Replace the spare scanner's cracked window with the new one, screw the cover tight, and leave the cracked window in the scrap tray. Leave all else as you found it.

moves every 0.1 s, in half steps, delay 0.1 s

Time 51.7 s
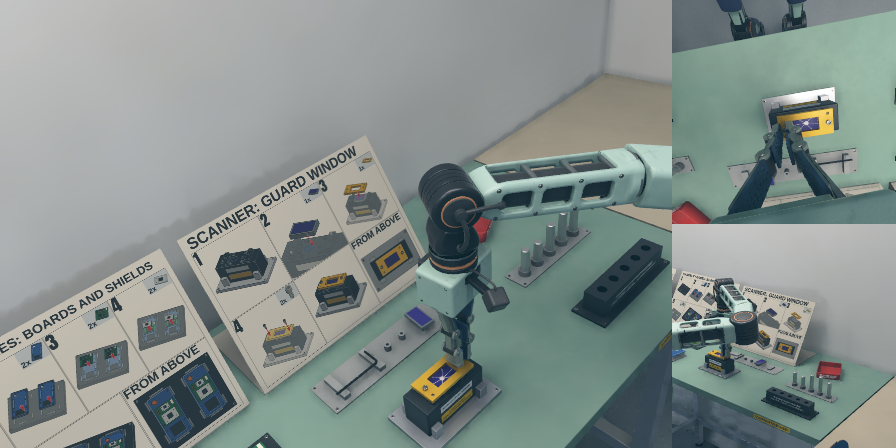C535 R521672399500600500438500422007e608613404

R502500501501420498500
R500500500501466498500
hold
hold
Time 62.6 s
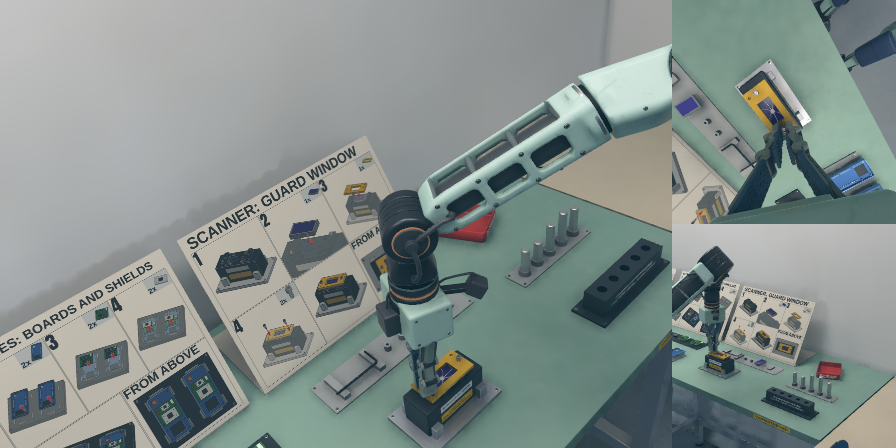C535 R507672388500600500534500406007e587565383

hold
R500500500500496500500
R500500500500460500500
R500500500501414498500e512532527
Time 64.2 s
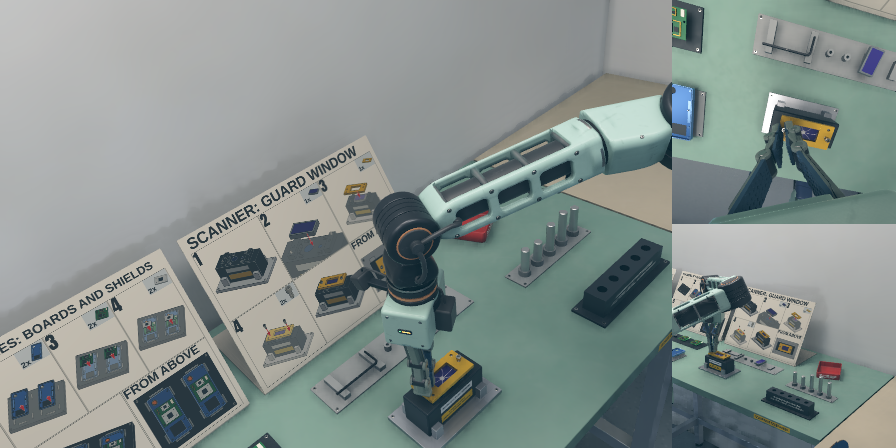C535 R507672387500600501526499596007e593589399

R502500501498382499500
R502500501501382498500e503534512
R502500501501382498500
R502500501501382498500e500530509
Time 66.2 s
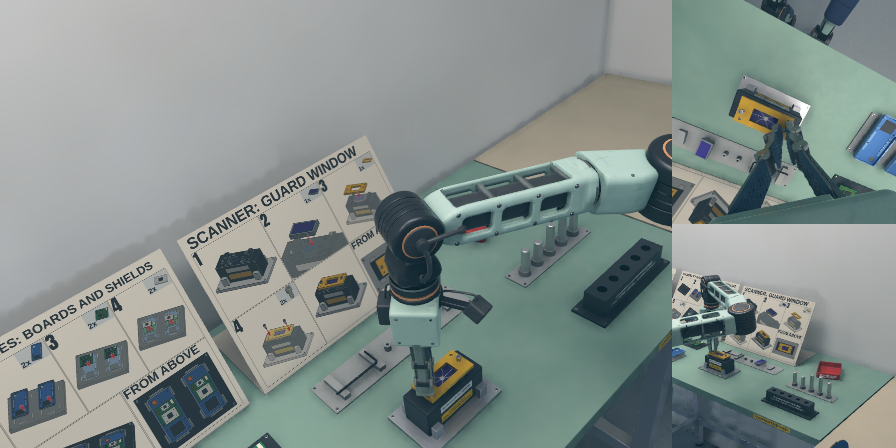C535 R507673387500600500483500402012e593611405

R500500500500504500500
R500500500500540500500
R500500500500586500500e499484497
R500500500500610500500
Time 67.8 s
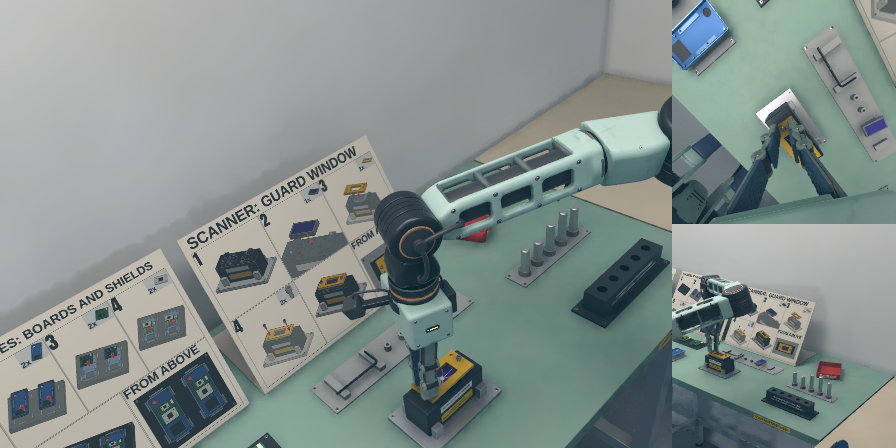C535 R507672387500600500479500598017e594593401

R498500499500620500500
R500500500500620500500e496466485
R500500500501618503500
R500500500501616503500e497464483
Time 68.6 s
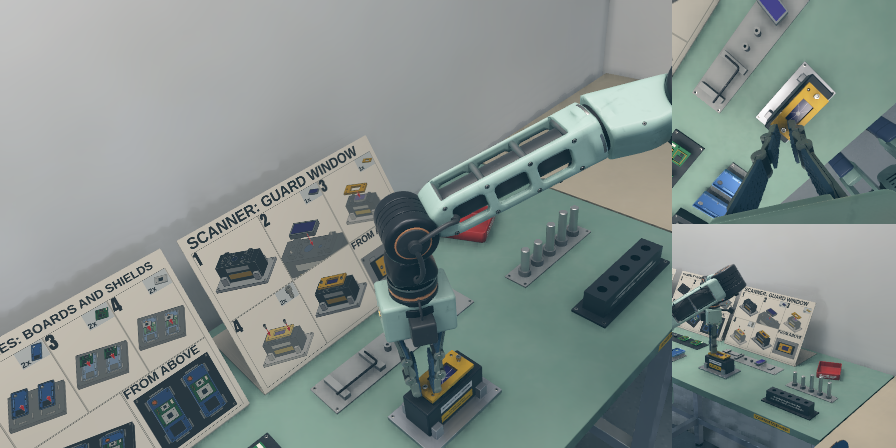C535 R507673388501600500600499501017e591577393

R500500500500618500500e488464474
R498500499500620500500
R500500500500616500500
R500500500500578500500e491476481
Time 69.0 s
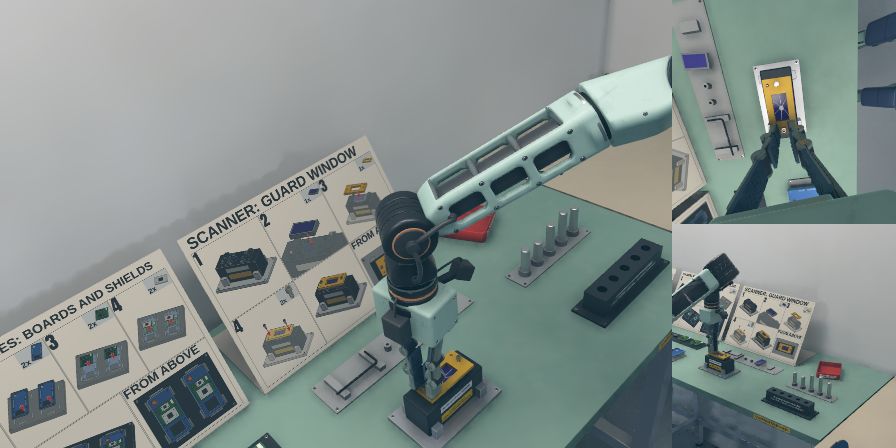C535 R507672387500600500564500423017e588569387

R500500500500530500500
R502500501500506500500
R500500500
hold
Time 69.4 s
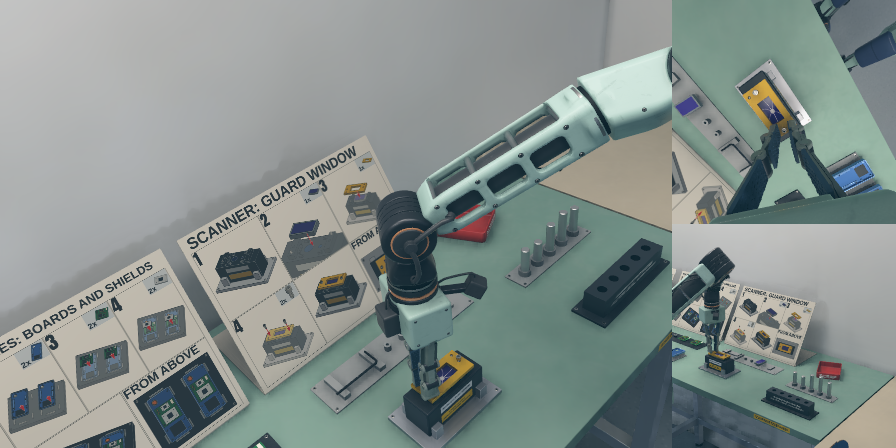C535 R507672388500600500534500406017e587566384

R500500500500498500484
hold
R500500500
hold
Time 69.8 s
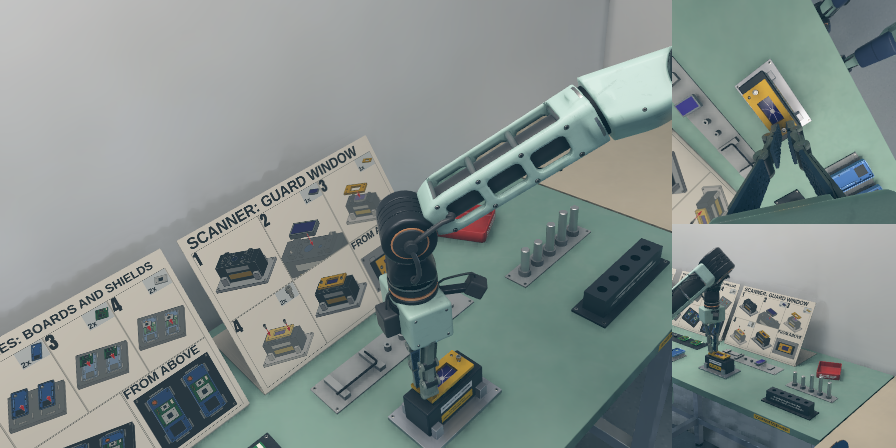C535 R507672388500600500534500406008e587566384

hold
hold
R500500500500498500500
R500500500500460500500
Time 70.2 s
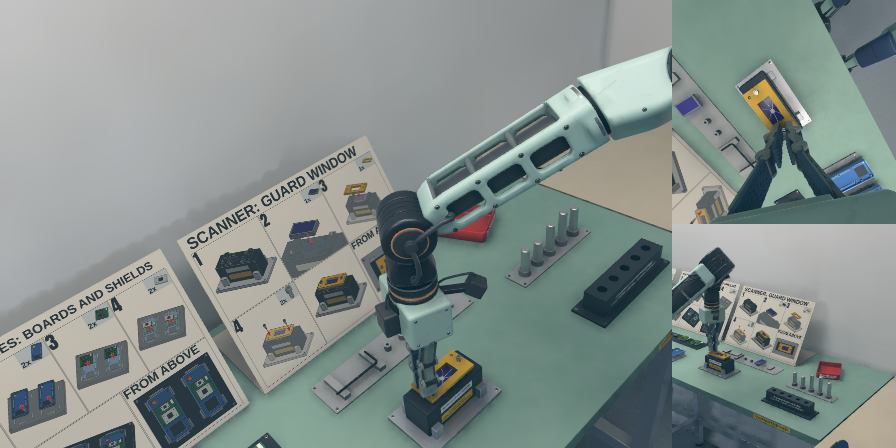C535 R507672388500600500534500406007e587566384

R500500500500414500500e513530524
R500500500500388500500
R500500500500382500500e516542532
R500500500500384500500
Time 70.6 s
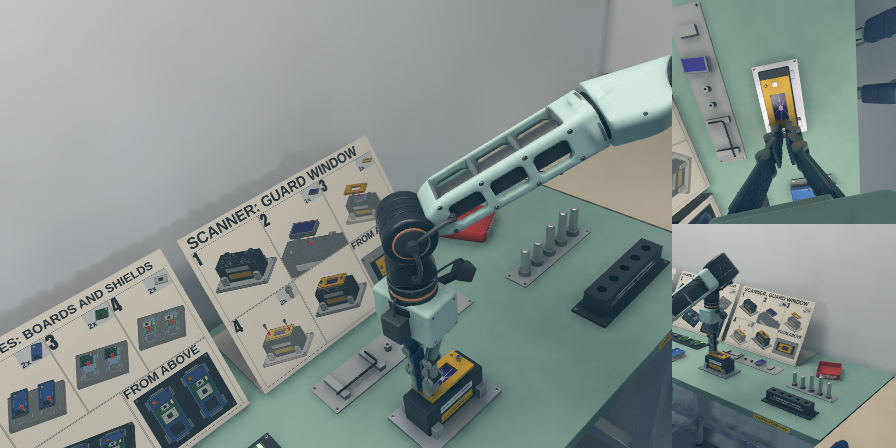C535 R507672388500600500577500437007e589571388

R500500500498382499500e512542527
R500500500498384499500
R500500500498384499500e509542524
R501500498500382500500
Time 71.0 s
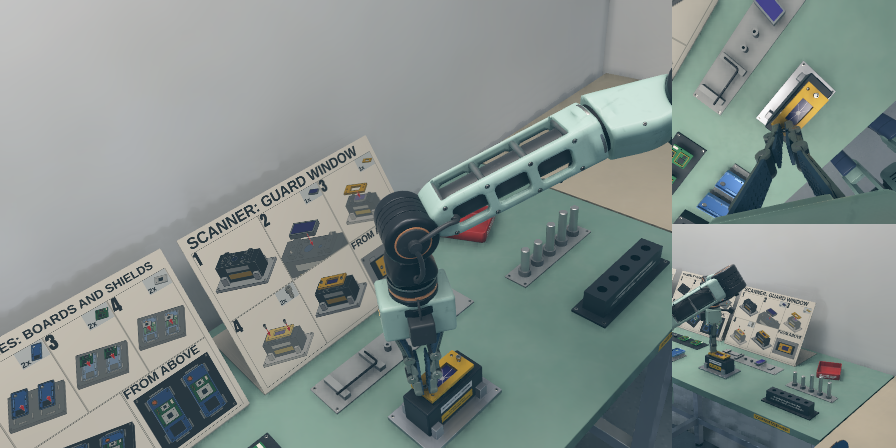C535 R507672388500600500598500520007e591579394

R501500498500380500500e509540519
R503500499500382500500
R502498501499382497500e505540518
R502498501499382497500
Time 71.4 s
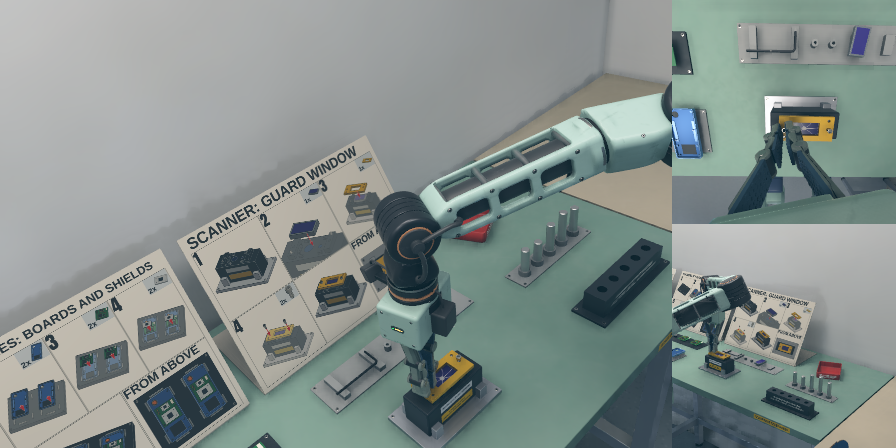C535 R507673387500600500547500588007e593587398

R502498501501382498500e505534513
R502498501500382500500
R502498501498382499500e502532510
R502498501499380497500
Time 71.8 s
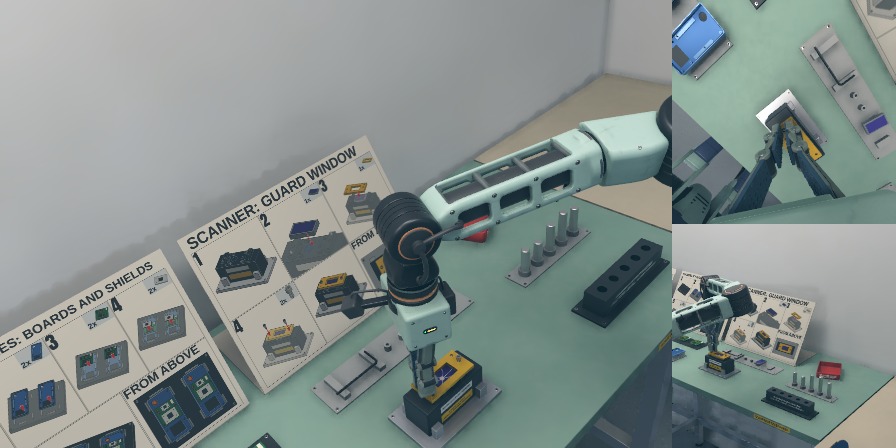C535 R507673387500600500462500592007e593595401

R502498501501382498500e500530509
R502498501500382500500
R502498501500382500500e501528507
R502498501501382498500
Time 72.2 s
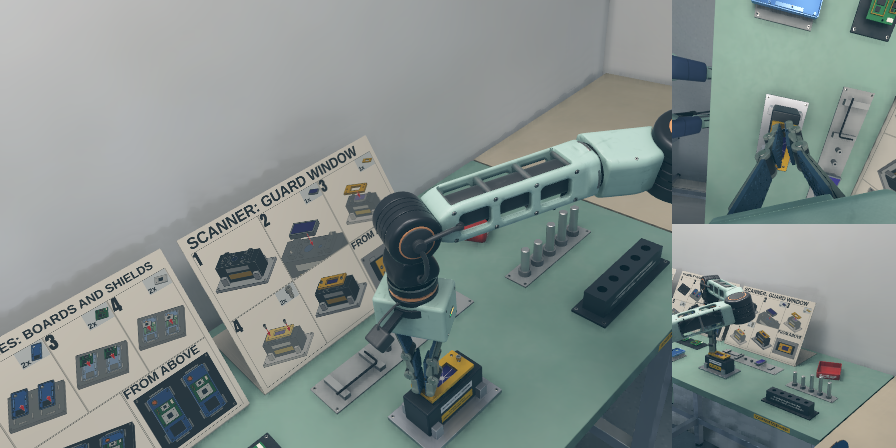C535 R507673387500600500404500529007e593601403

R501498503501382498500e496524505
R501498503501382498500
R501498503501382498500e500522504
R502498501501382498500
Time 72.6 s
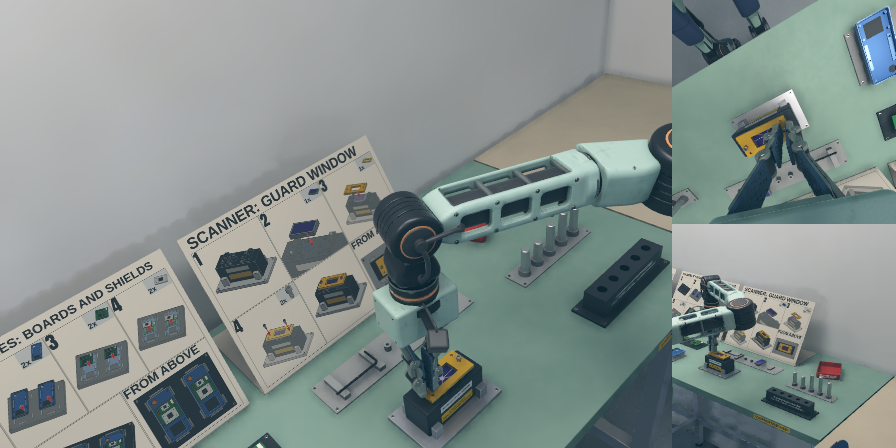C535 R507673387500600500418500443007e593607404

R502498501501386498500e497518503
R502498501501422498500
R500500500500470500500
hold
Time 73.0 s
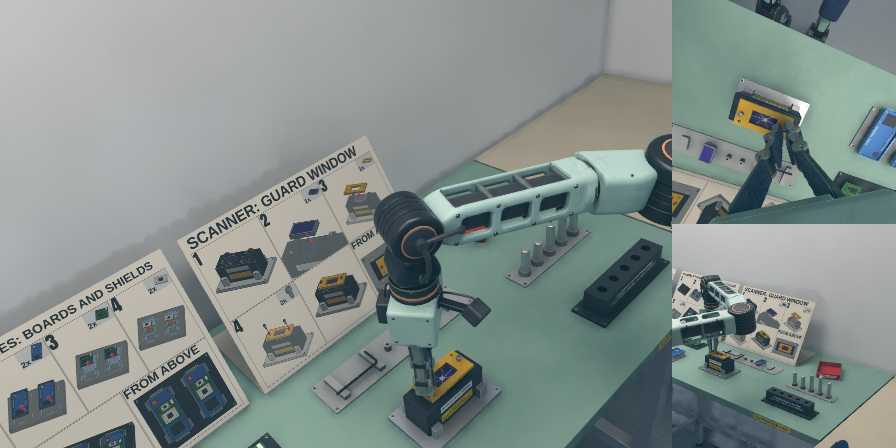C535 R507673387500600500480500402007e593611405

hold
R500500500500500500514
R500500500500500500509
R500500500
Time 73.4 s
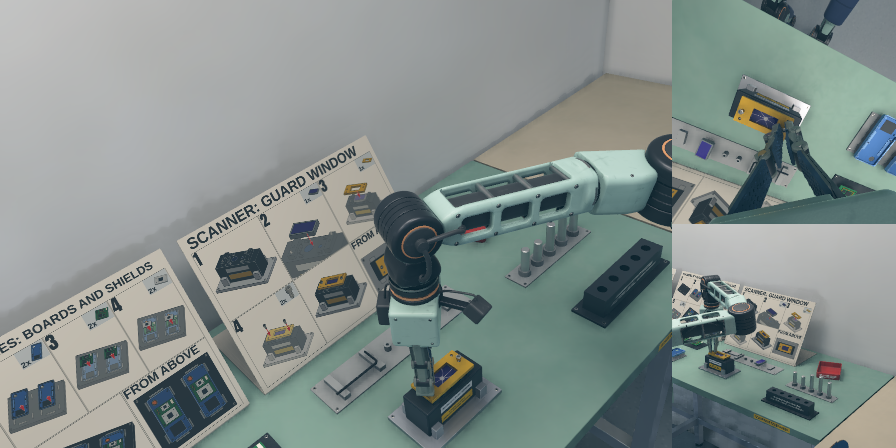C535 R507672387500600500482500402010e593611405

hold
R500500500500502500500
R500500500500540500500
R500500500500586500500e501486498
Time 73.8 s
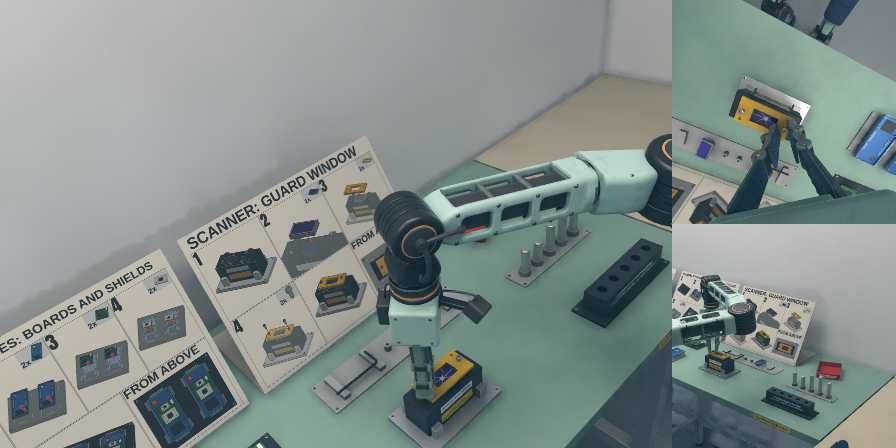C535 R507672387500600500482500402016e593611405

R500500500499612502500
R500500500499618502500e503484497
R500500500500618500500
R498500499499618502500e500480496
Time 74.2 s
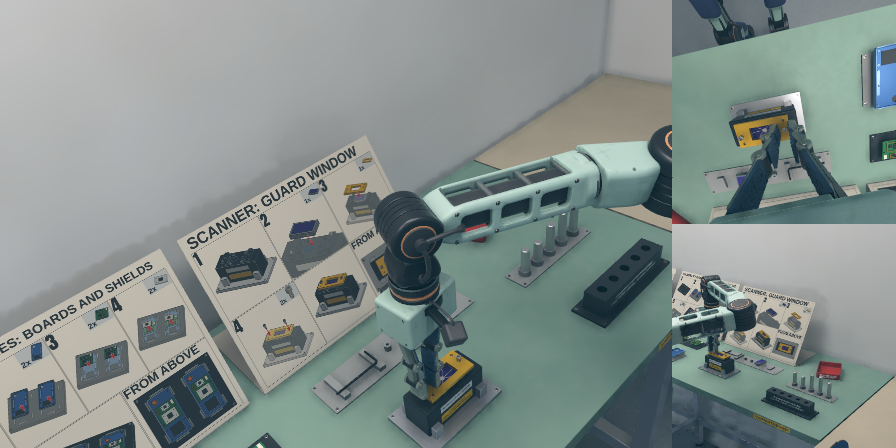C535 R507672387500600500420500440016e593607404

R500498500499616502500
R502500501499620502500e503476495
R500500500500620500500
R500500500500618500500e501476494
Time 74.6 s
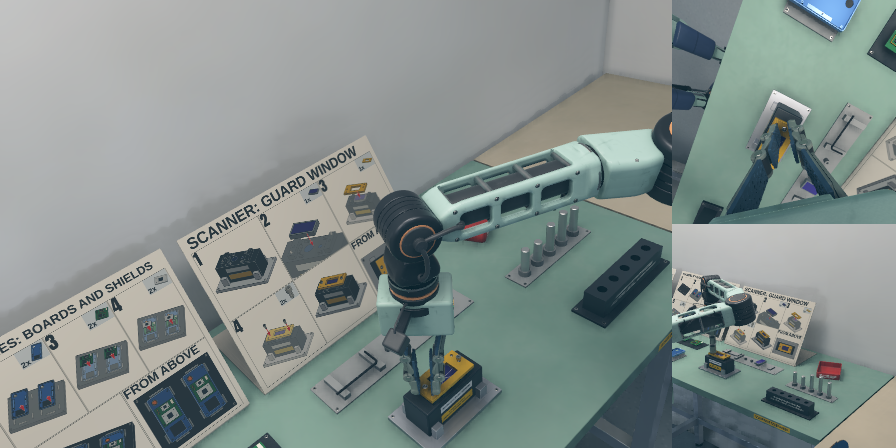C535 R507672387500600500403500525016e593602403

R500500500501618503500
R500500500501618503500e503474493
R500500500500618500500
R500500500499618502500e499470488
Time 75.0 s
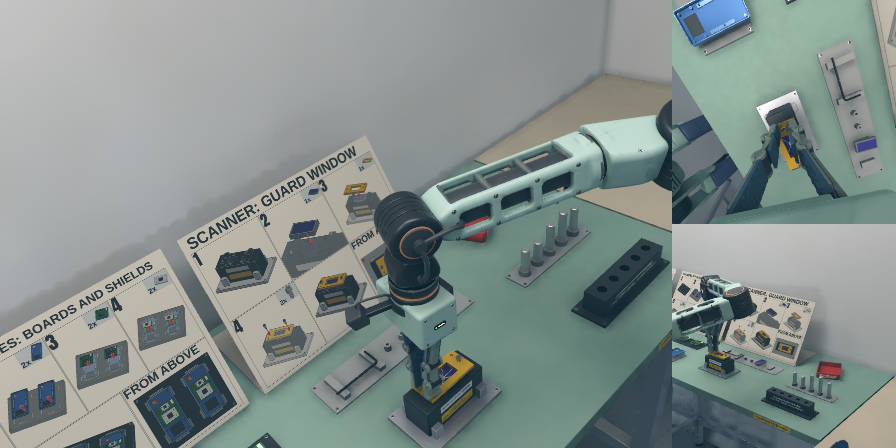C535 R507672387500600500458500591016e594596401

R499500502499620502500
R500498500499618502500e498466486
R500498500500618500500
R500500500500618500500e494464484
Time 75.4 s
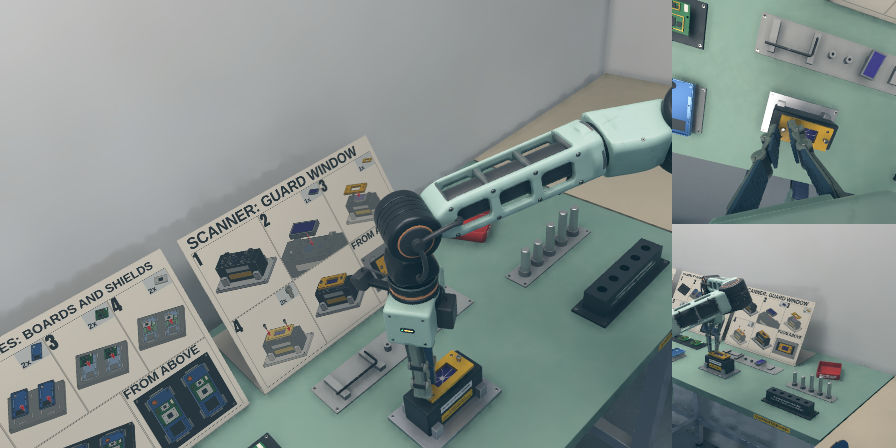C535 R507672387500600500543500590016e593588399

R500500500502618501500
R500500500502618501500e495466482
R500500500499618502500
R500500500499616502500
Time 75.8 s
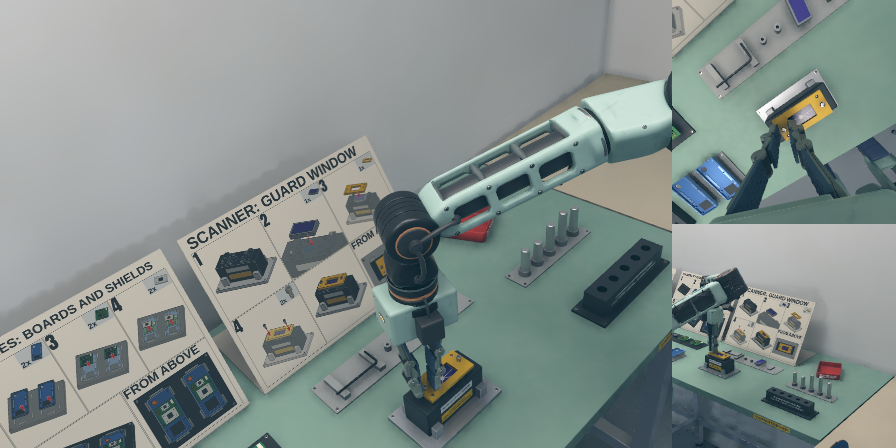C535 R507672388501600501597499523016e592580395

R500500500500616500500e488460474
R499500497500618500500
R500500500500620500500e487460472
R500500500502614501500
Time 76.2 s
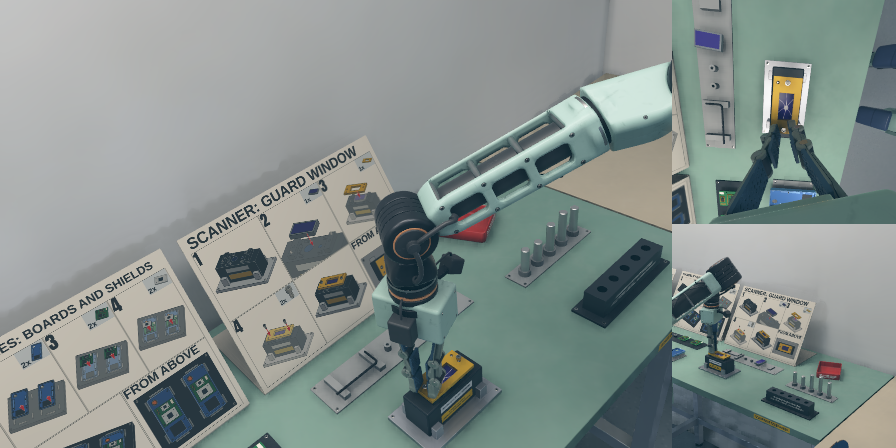C535 R507672387501600500580500440016e589572389

R499500502502578501500
R500500500500534500500
hold
hold
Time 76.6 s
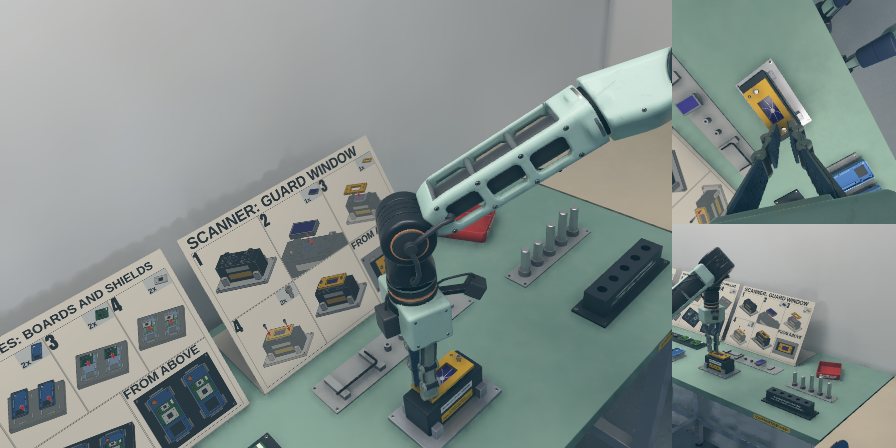C535 R507672387501600500534500406016e586566384

R500498500500498500484
hold
R501500503
hold
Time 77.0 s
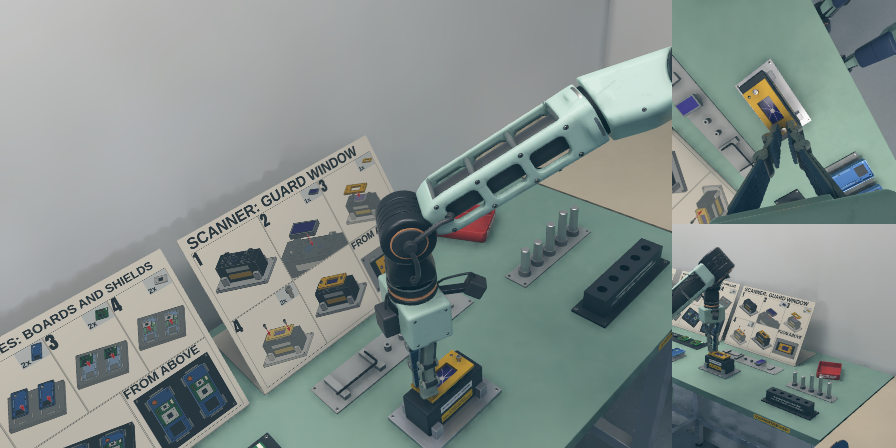C535 R507672387501600500534500406008e587566384

hold
hold
R502500501500498500500e504506506
R502500501500460500500e510518516
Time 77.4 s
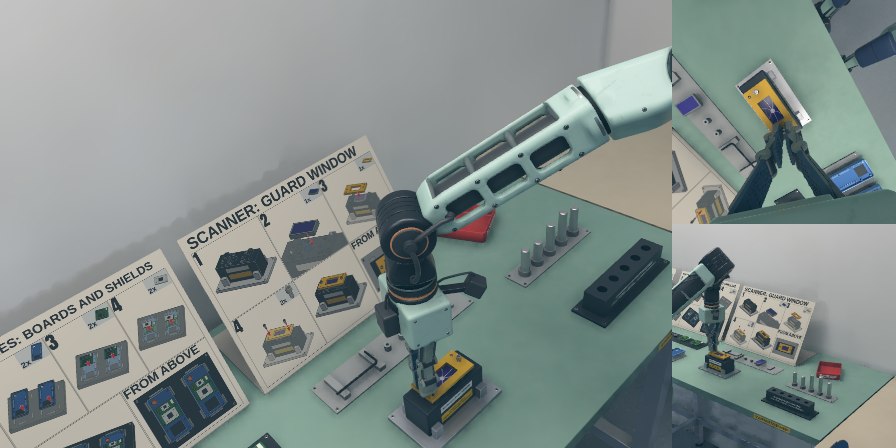C535 R507672388500600500534500406007e587566384

R502500501500414500500
R502500501500388500500e517540530
R502500501500382500500
R502500501500382500500
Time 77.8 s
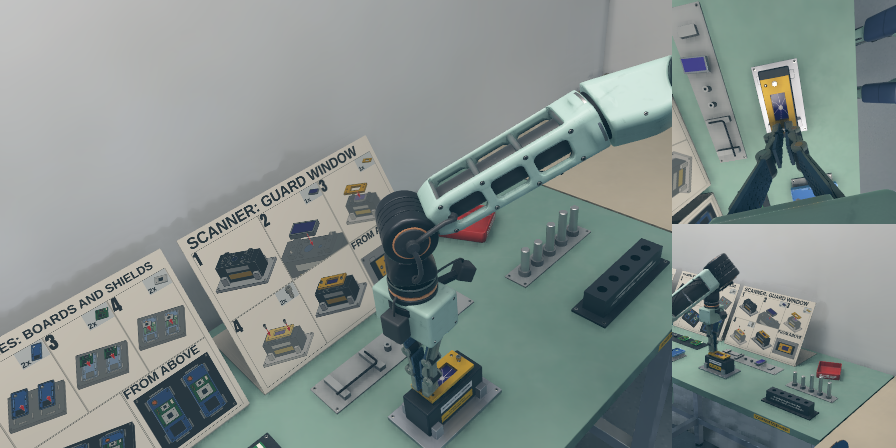C535 R507672387500600500577500436006e589571389

R502500501501384498500e512542527
R502500501499382497500
R502500501499380497500
R502500501500380500500e510542522
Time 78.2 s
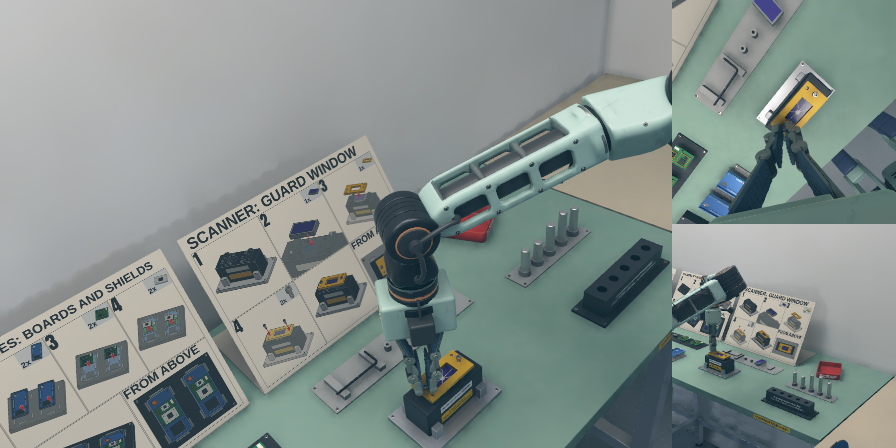C535 R507672387500600500598500519006e592580395

R502500501500384500500
R502500501500384500500e505542518
R502500501501382498500
R502500501499380497500e502536514
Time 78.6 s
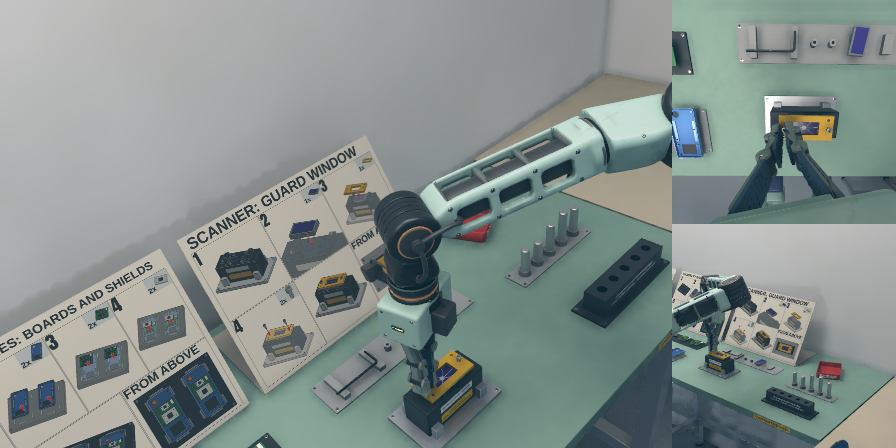C535 R507672387500600500547500588006e593588399

R502500501499382497500
R502500501499382497500e501534512
R502500501500382500500
R502500501500382500500e500532509
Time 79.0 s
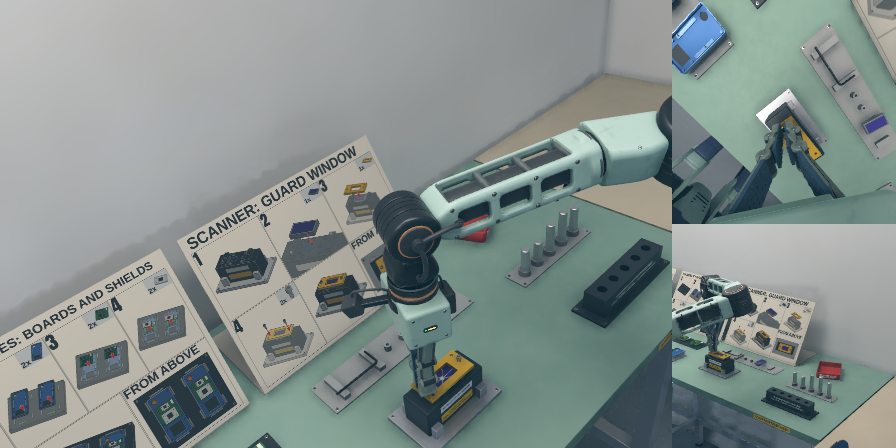C535 R507672387500600500461500592006e593596401

R502500501501382498500
R502500501501382498500e501526507
R502500501501380498500
R502500501501382498500e497526505
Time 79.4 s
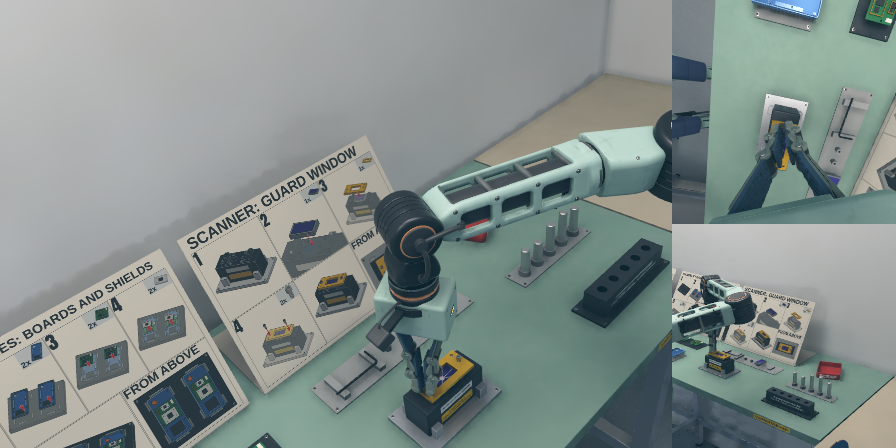C535 R507672387500600500404500528006e594602403

R502500501501384498500
R502500501501382498500e496524505
R502500501501380498500
R502500501501382498500e498522504
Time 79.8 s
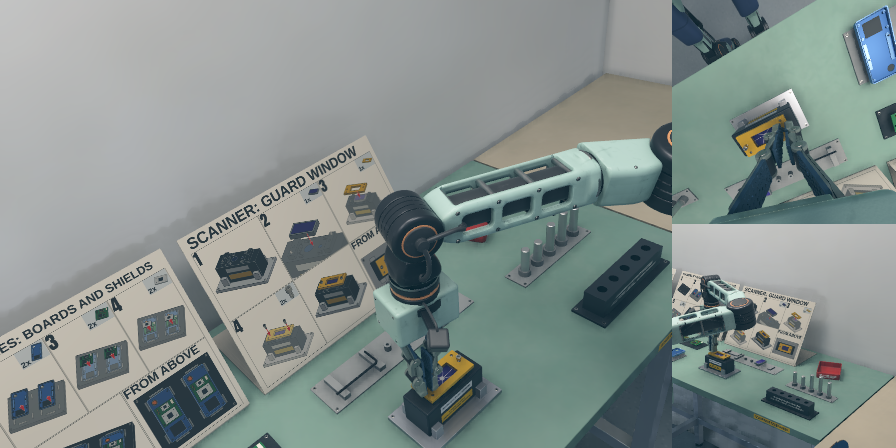C535 R507672387500600500417500444006e594607404

R504500502501386498500
R504500502501422498500e493514501
R502500501501466498500
hold
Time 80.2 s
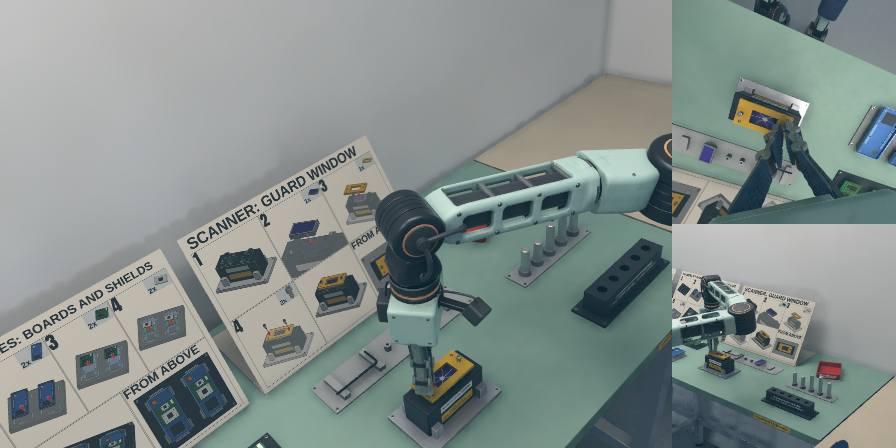C535 R507672387499600500480500402006e593611405

hold
R502500501501502498515
R504500502501502498510
hold
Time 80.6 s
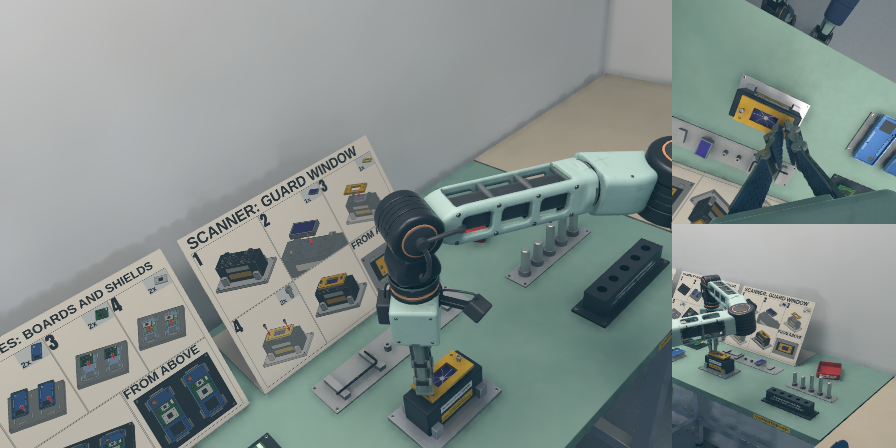C535 R507672387500600500483500401008e593611405

R499500497
R499500497500504500500
R498500499500540500500
R500500500499586502500e501490498
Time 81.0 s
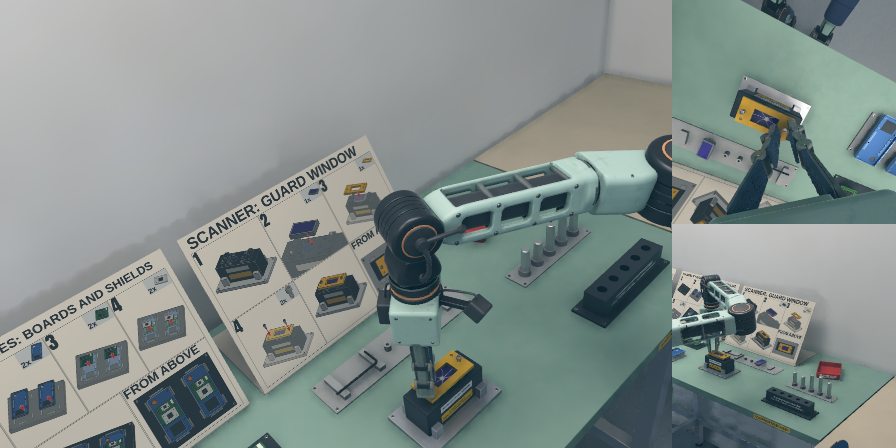C535 R508672387500600500482500402017e593611405

R500500500499612502500
R500500500499618502500e502480496
R499498502499618502500
R500500500499618502500e502482496
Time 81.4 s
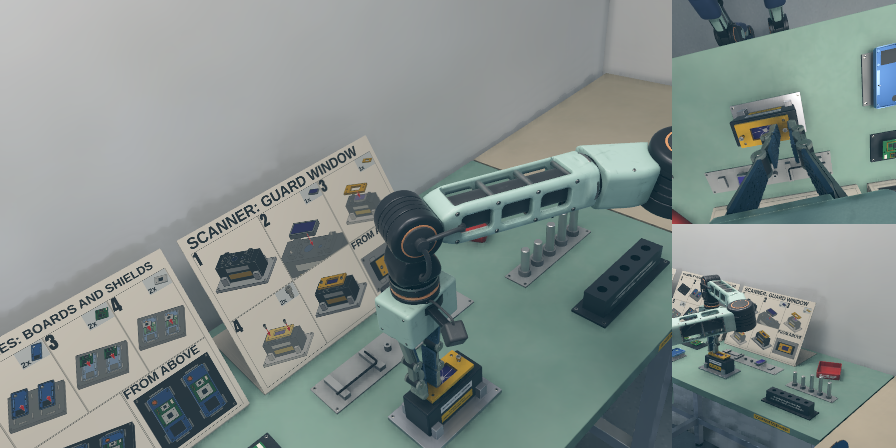C535 R507672387500600500420500440017e593607404

R500500500499618502500
R500500500500618500500e498476495
R500500500500618500500
R500500500499616502500e499476493
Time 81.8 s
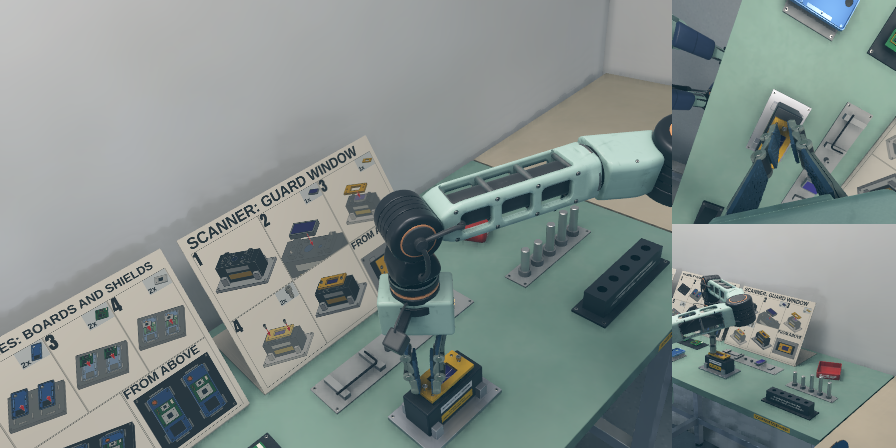C535 R507672387501600500403501525017e593602403

R500500500501616503500
R500500500501618503500e502472492
R500500500499618502500
R500500500499618502500e498472490
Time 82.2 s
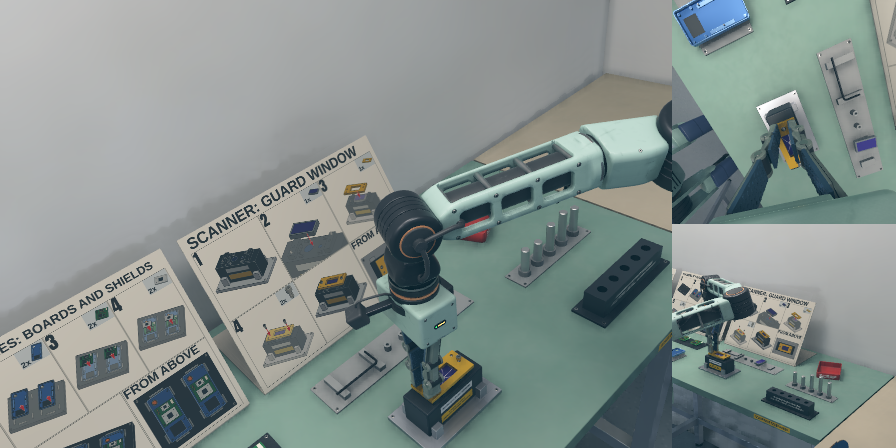C535 R507672387500600501457500590017e594596401

R500498500500616500500
R498500499500618500500e497468488
R499500502499618502500
R500500500499620502500e498466486
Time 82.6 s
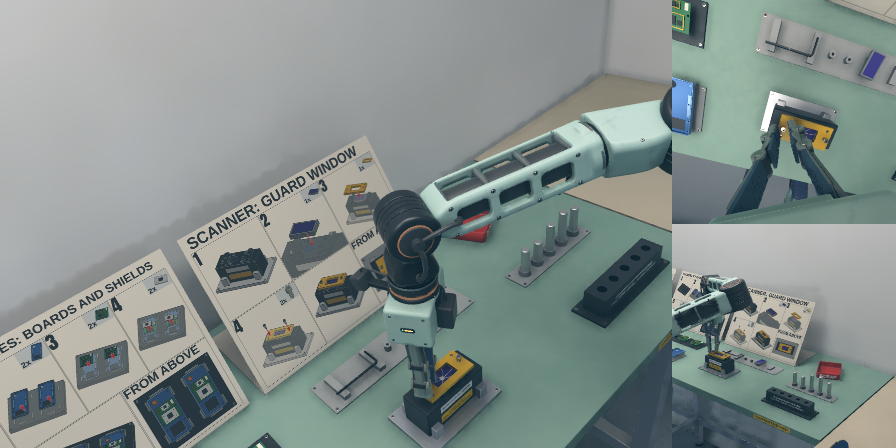C535 R507672387501600500543500590017e593589399

R500498500500618500500
R498500499500618500500e491462481
R500500500502618501500
R502500501502616501500e493462477
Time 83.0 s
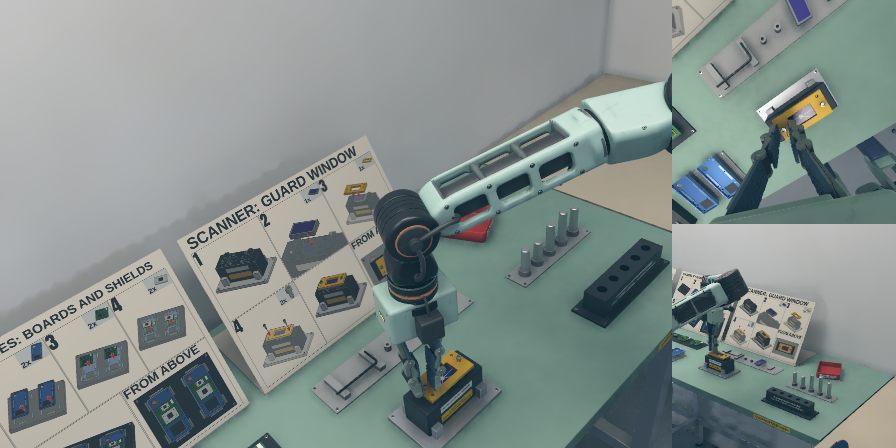C535 R507672388500600500597500523017e592581395

R500500500500620500500
R500500500499620502500e489462475
R500498500499620502500
R501500498500614500500e487462472
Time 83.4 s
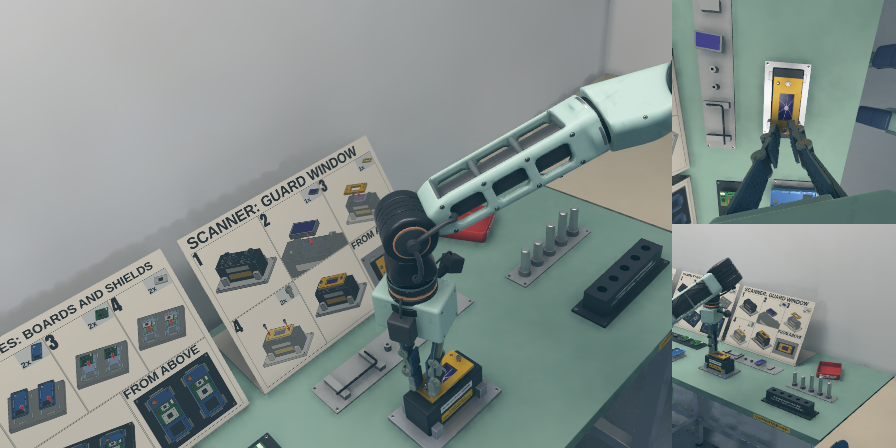C535 R507672388500600500579500439017e590572390

R498500499500576500500
R498500499500530500500
R502500501500506500500
hold
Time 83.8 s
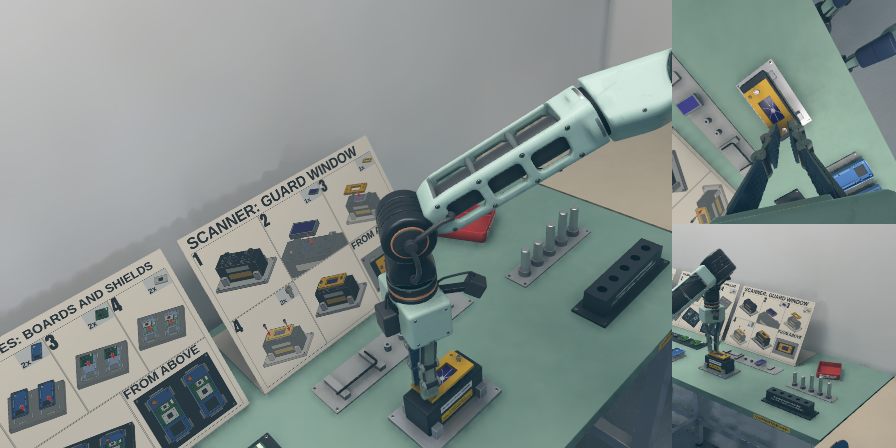C535 R507672388500600500534500406017e587567385

R500500500500500500484
hold
hold
hold
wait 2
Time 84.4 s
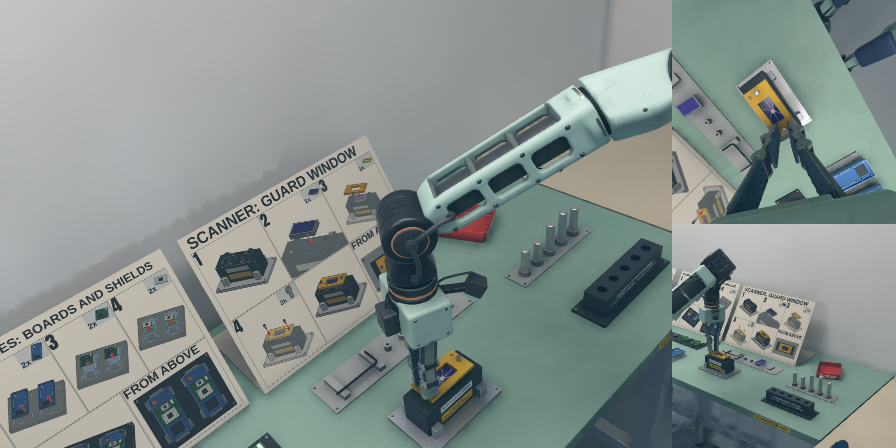C535 R507672388500600500534500406014e587567385

hold
hold
R500500500500496500500
R500500500500460500500
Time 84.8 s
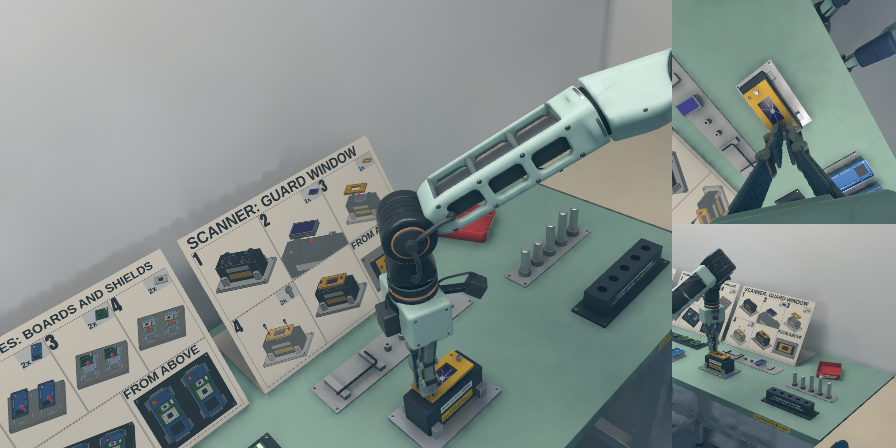C535 R507672388501600500534500406007e587567385

R500500500500414500500e513532524
R500500500500388500500
R500500500498382499500e514544531
R500500500498382499500
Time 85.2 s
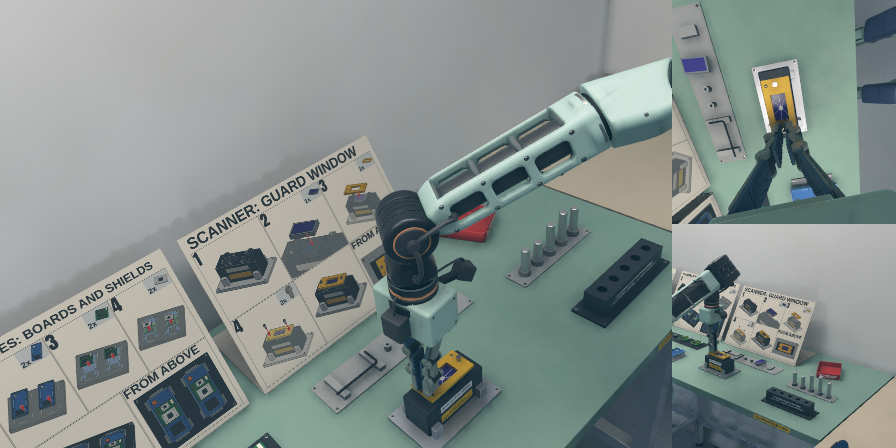C535 R507672388500600500577500436007e590572389

R500500500500382500500e512542527
R500500500500382500500
R500500500498382499500e510542522
R503500499498382499500
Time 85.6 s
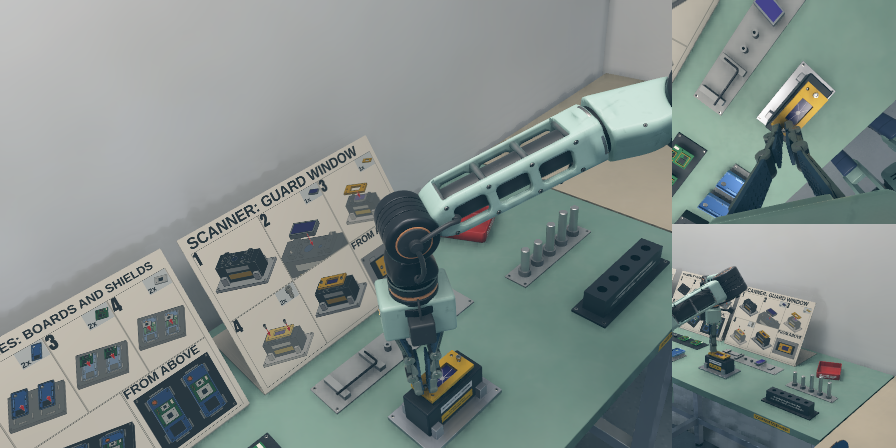C535 R507672388500600500598500520007e592581395

R503500499500382500500e507540519
R503500499501382498500
R503500499501382498500e504536515
R503500499501380498500
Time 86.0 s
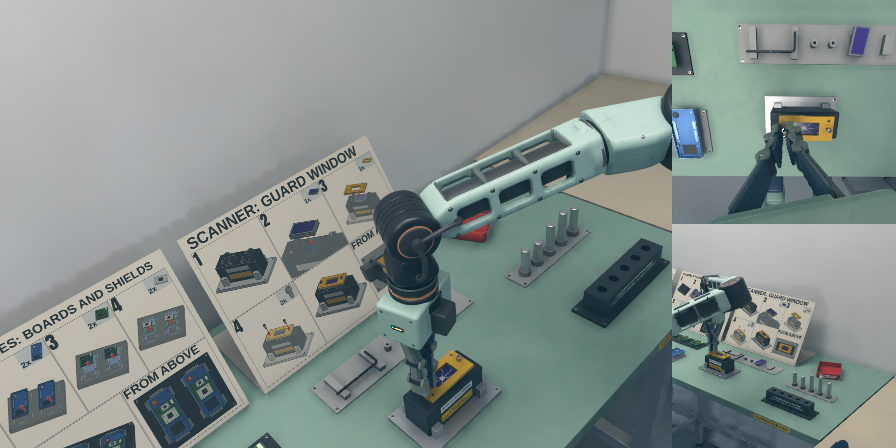C535 R507672387500600500547500588007e593589399

R504500502499382497500e503536512
R504500502499382497500
R504498502499380497500e504532511
R504498502501382498500
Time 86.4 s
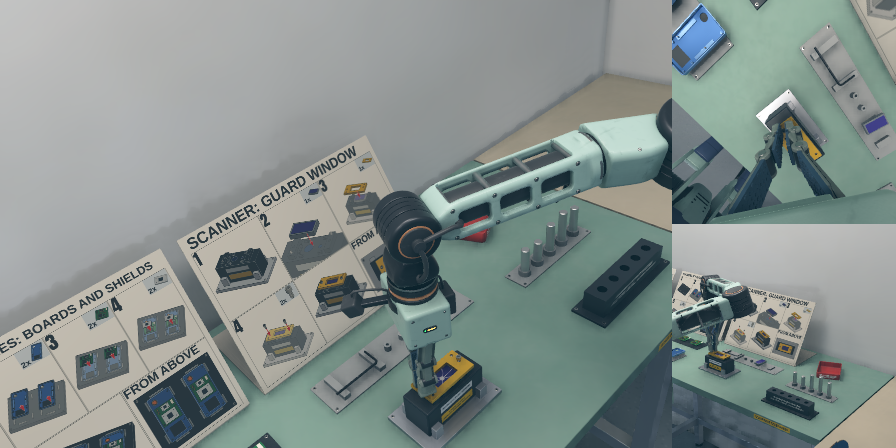C535 R507672387500600500461500592007e593596401

R504498502501382498500e498530508
R504498502501384498500
R504498502501380498500e497526505
R502498501501380498500
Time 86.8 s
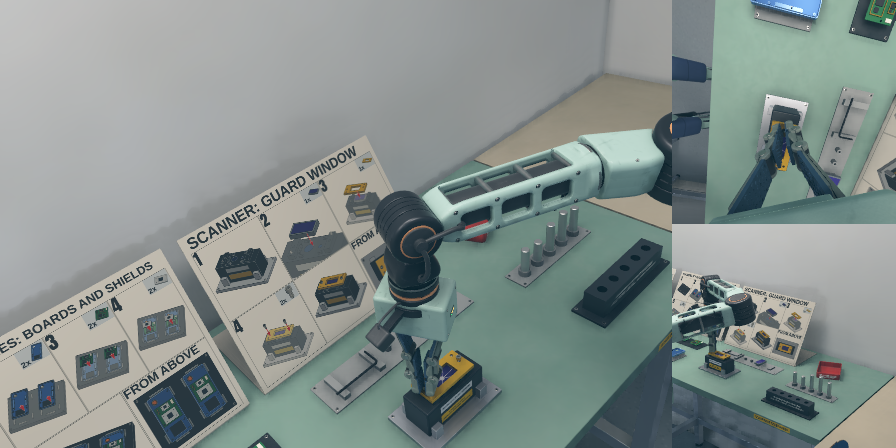C535 R507672387500600500404500529007e594602403

R501498503501382498500e496522505
R501500503501382498500
R501500503501382498500e498520504
R502500501501382498500
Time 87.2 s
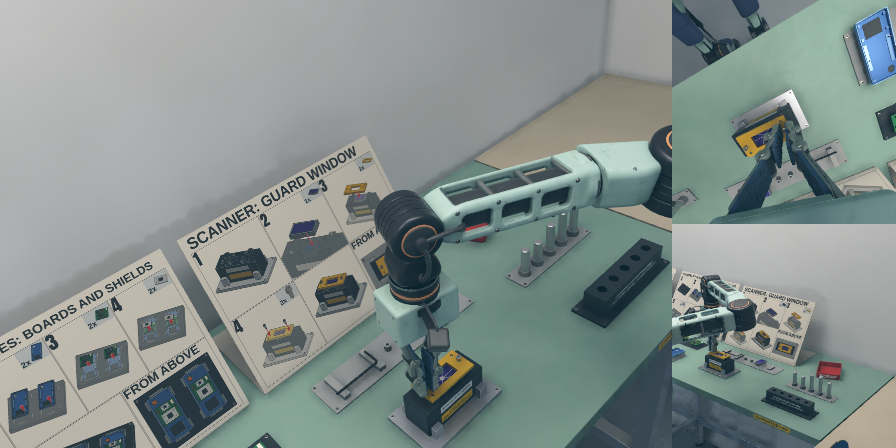C535 R507672387500600500417500444007e593607404

R502500501501384498500e497520503
R500500500501422498500
R500500500501468498500
hold
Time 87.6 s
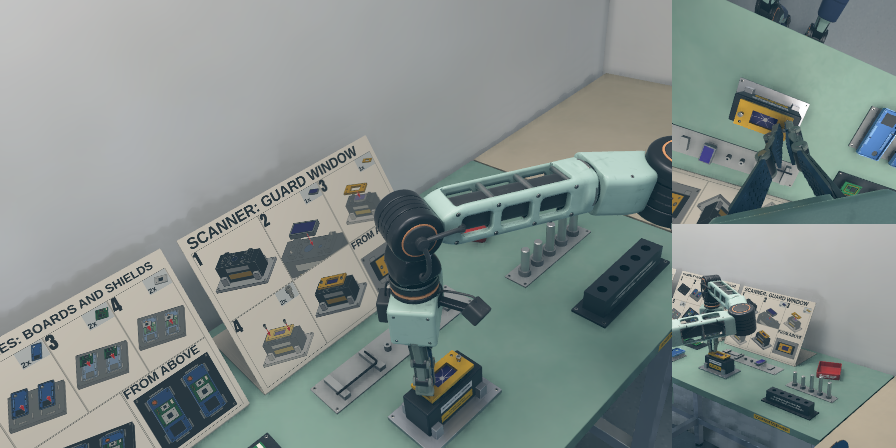C535 R507672387500600500480500402007e593611405

hold
R500500500500500500515
R500500500500500500509
hold
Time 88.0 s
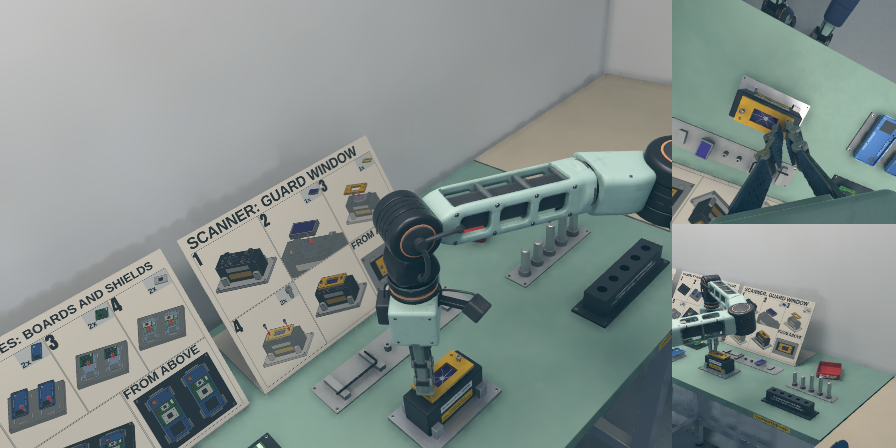C535 R507672387501600500483500401007e593611405

R500500500
R500500500500504500500
R500500500502540501500
R500500500502586501500e503490499
